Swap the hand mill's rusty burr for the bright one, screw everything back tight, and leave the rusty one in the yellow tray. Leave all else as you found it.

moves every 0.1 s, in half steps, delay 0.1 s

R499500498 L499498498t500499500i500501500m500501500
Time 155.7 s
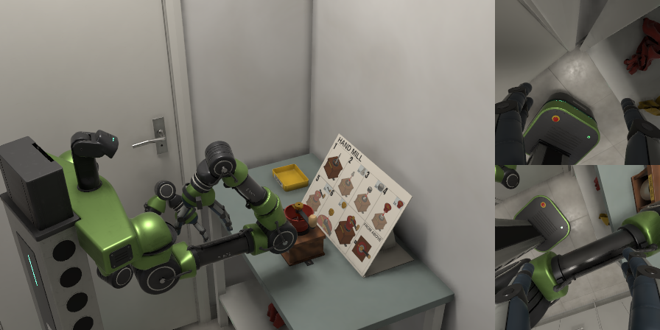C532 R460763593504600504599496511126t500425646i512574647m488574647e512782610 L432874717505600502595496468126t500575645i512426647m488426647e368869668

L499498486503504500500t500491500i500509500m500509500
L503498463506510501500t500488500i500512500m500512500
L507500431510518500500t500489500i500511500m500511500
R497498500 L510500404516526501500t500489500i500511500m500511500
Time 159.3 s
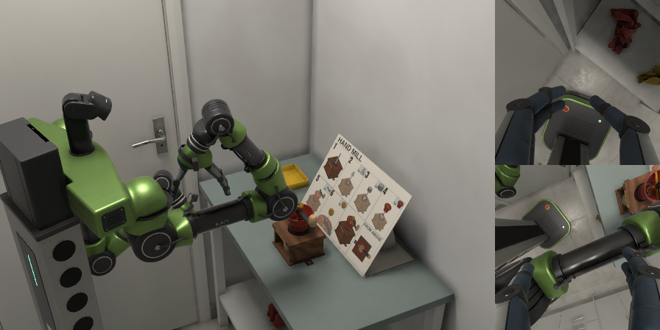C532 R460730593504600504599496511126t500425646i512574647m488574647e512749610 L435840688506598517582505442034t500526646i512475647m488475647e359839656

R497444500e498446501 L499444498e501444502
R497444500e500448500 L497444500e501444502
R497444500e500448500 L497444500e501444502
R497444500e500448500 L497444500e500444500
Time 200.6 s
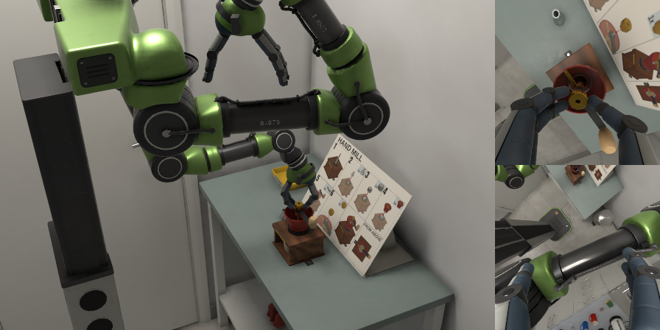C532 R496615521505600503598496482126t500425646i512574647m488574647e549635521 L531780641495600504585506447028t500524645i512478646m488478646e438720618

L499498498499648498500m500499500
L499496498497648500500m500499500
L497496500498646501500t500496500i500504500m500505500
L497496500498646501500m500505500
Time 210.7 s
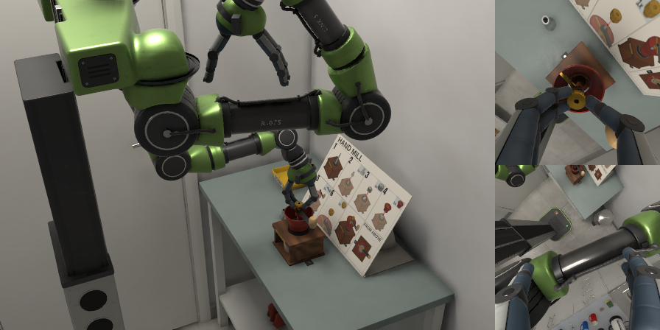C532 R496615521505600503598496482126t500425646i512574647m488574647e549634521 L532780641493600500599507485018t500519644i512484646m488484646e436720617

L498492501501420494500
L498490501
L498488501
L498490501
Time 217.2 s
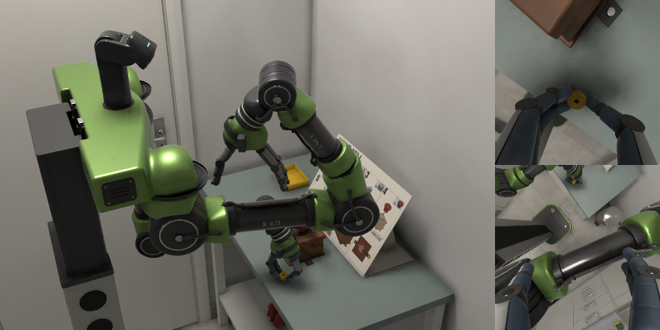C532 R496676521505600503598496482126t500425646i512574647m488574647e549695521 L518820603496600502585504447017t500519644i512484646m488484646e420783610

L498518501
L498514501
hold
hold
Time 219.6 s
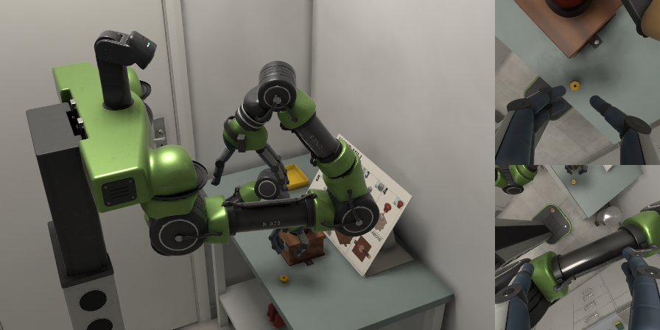C532 R496676521505600503598496482126t500425646i512574647m488574647e549695521 L523791607496600504591505458035t500527645i512475647m488475646e438780610

L558380542504482502500
L569394551504482502500
L574418555503484500500
L564476548503486500500
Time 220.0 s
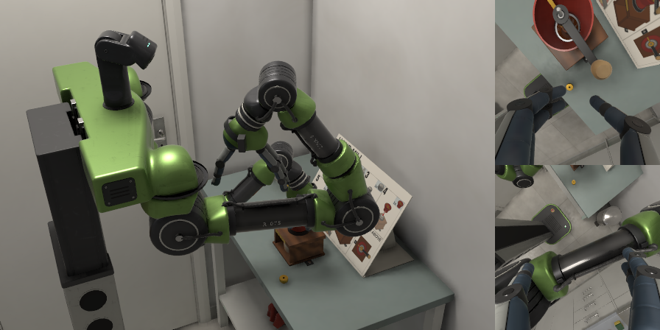C532 R496676521505600503598496482126t500425646i512574647m488574647e549695521 L533773614495600505594506467035t500527645i512475647m488475646e457773613

L547534535503488500500
L525568521
L510568510502494499500
L501546504
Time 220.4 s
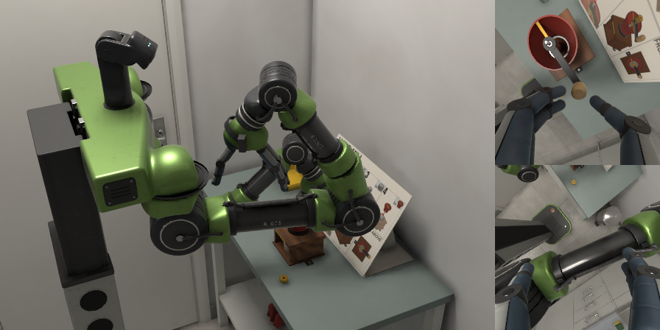C532 R496676521505600503598496482126t500425646i512574647m488574647e549695521 L541778619494600506596508473035t500527645i512475647m488475646e458772614

hold
hold
hold
hold
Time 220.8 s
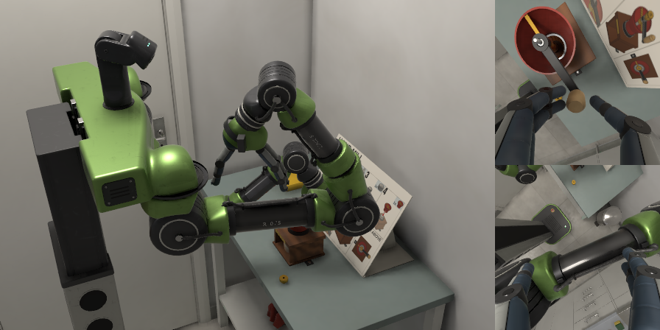C532 R496676521505600503598496482126t500425646i512574647m488574647e549695521 L541781619494600506596507474035t500527645i512475647m488475646e456773614

hold
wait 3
Lt500496500i500505500m500504500
hold
Lt500496500i500505500m500504500
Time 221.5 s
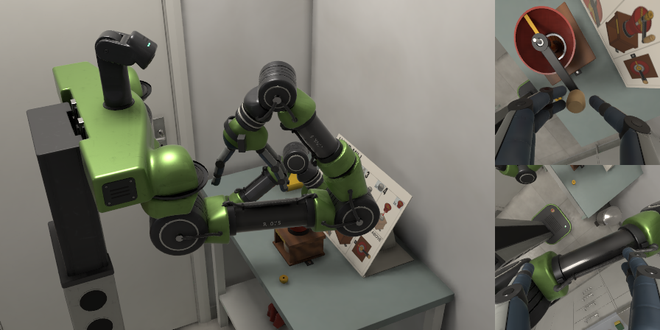C532 R496676521505600503598496482126t500425646i512574647m488574647e549695521 L541781619494600506596507474029t500524645i512478647m488478646e456773614

Lt500496500i500505500m500504500
Lt500496500i500505500m500504500
Lt500496500i500505500m500504500
Lt500496500i500506500m500504500
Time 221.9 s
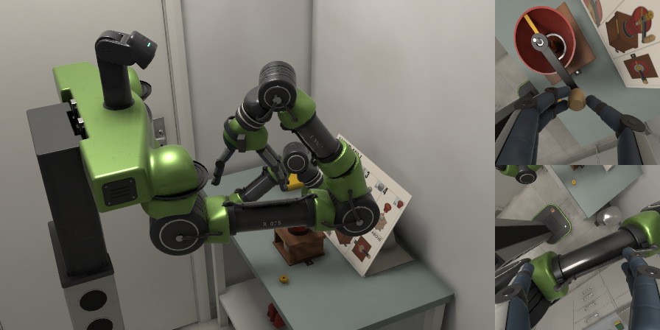C532 R496676521505600503598496482126t500425646i512574647m488574647e549695521 L541781619494600506596507474019t500520646i512484647m488482646e456773614

Lt500501500i500501499m500504500
Lt500495498i500505498m500503499
Lt500485494i500512495m500510496
Lt500476489i500519492m500516493
Lt500475488i500520491m500518492
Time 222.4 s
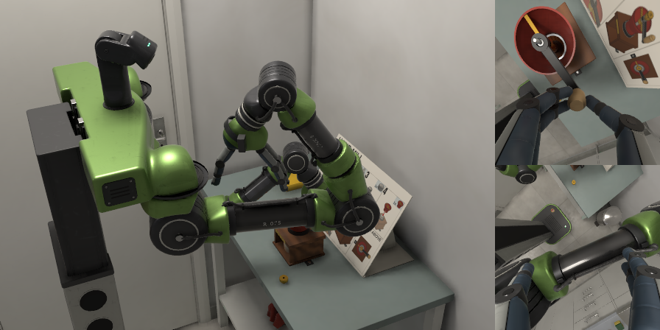C532 R496676521505600503598496482126t500425646i512574647m488574647e549695521 L541781619494600506596507474016t500517644i512485646m488484646e456773614

Lt500478490i500519492m500517493
Lt500484493i500515494m500513495
Lt500484494
hold
hold
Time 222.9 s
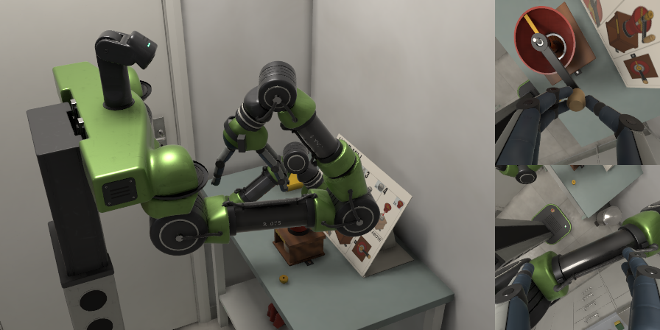C532 R496676521505600503598496482126t500425646i512574647m488574647e549695521 L541781619494600506596507474016t500517644i512485646m488484646e456773614

L497492502492500499500
L498484504484500499500
L499478508480500500500
L499474508480500500500
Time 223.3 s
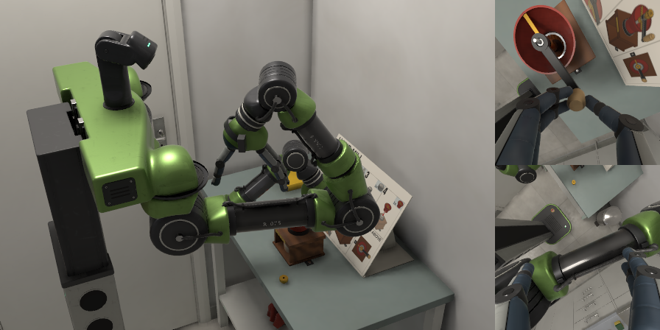C532 R496676521505600503598496482126t500425646i512574647m488574647e549695521 L541780620495600500596505474016t500517644i512485646m488484646e457773615

L497472507
L498466501t500483493i500516494m500514495
L501452494497502500500t500480491i500518493m500516494
L508440484t500478490i500520492m500518493
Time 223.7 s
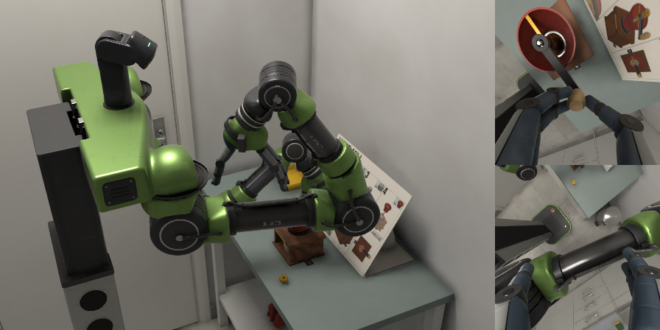C532 R496676521505600503598496482126t500425646i512574647m488574647e549695521 L541774620495600494596503473015t500517644i512485647m488484646e459771617

L529450454500506500500t500477489i500521491m500519492
L548474423500510500500
L560514405500512500500
L563550403500512500500
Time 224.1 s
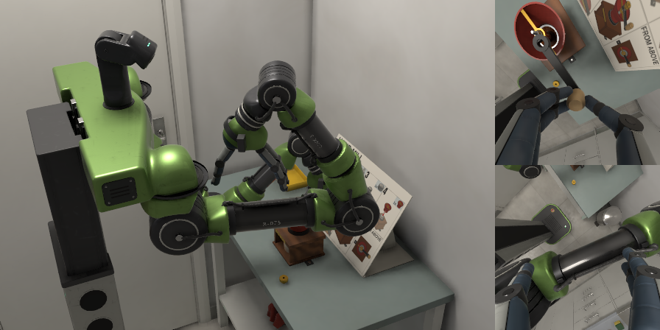C532 R496676521505600503598496482126t500425646i512574647m488574647e549695521 L549771609494600495595504468015t500517644i512485647m488484646e466767614

L554584414500512500500
L546604427499512498500
L536620444499512498500
L527630456499512498500
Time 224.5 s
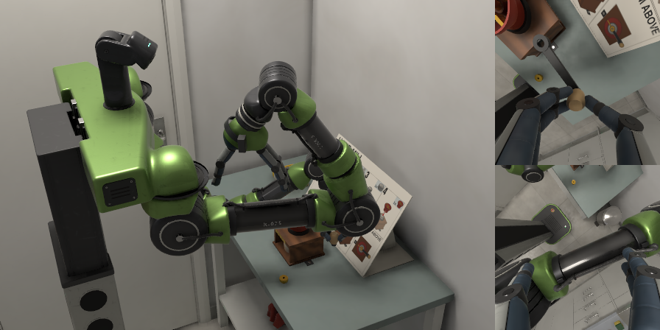C532 R496676521505600503598496482126t500425646i512574647m488574647e549695521 L556784598493600495593504463015t500517644i512485647m488484646e466767609

L519638469500512497500
L512638479500512497500
L506626488500510497500
L503606493499508498500
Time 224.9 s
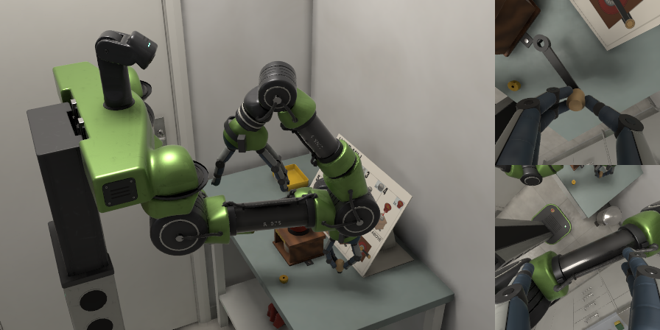C532 R496676521505600503598496482126t500425646i512574647m488574647e549695521 L559806593493600495590504457015t500517644i512485647m488484646e463770608

L499582498
L497558500
L497534500
hold
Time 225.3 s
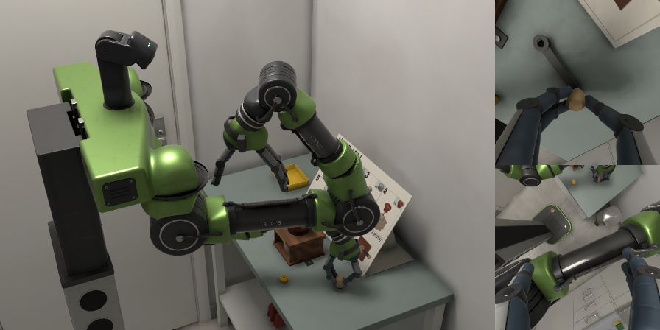C532 R496676521505600503598496482126t500425646i512574647m488574647e549695521 L560818593493600495589504455015t500517644i512485647m488484646e461770608

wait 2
L497500502
hold
Lt500489496i500511496m500510496
Lt500499500i500500501m500501500
Lt500501500i500499500m500499500
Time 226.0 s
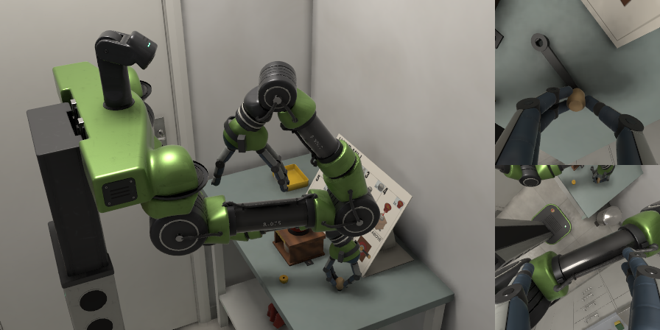C532 R496676521505600503598496482126t500425646i512574647m488574647e549695521 L560818593494600495589503455019t500519645i512483647m488483646e461771608

Lt500502500i500497500m500497500
Lt500503500i500496500m500496500
hold
Lt500502500i500498500
Li500497500m500498500
Lt500501500m500498500
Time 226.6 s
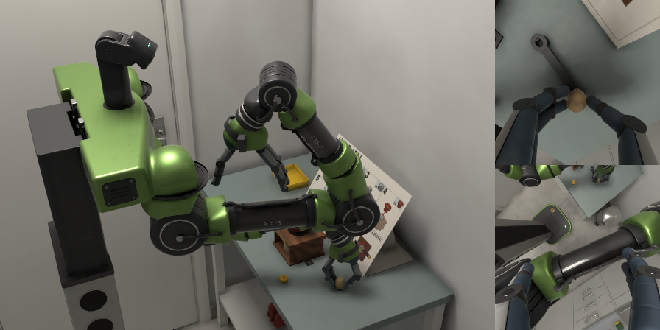C532 R496676521505600503598496482126t500425646i512574647m488574647e549695521 L559818593494600495589503455027t500522645i512478647m488478647e461771608

Lt500502501
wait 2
L498470501t500503500i500497499m500497500
L498442501500502497500t500504500i500496499m500496500
L497420502507506493500t500505500i500495500m500495500
